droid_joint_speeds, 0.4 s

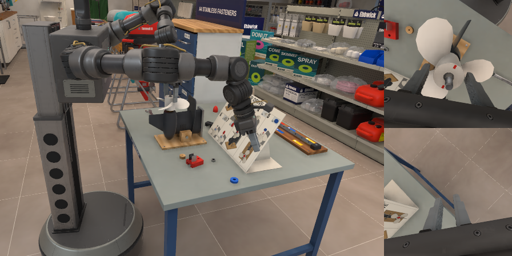R joints 103 47 -109 71 -66 -6 -44, 682 -494 221, 40 -15 -91, -37 -93 0, 21. L joints 121 -6 -114 107 -55 22 -129, 423 -25 240, 0 -1 -100, -48 88 0, 67. Torso joints 692. Base. Camera 299 -1324 676, 16 90 -41, 99 -15 6

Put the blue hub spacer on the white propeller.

[-0.20, -0.04, 0.06, 0.43, 0.07, -0.28, 0.34, 0.52, 0.16, 0.13, 0.11, 0.04, -0.09, 0.11, 0.25, 0.35, 0.000, 0.000, 0.000, 0.000]
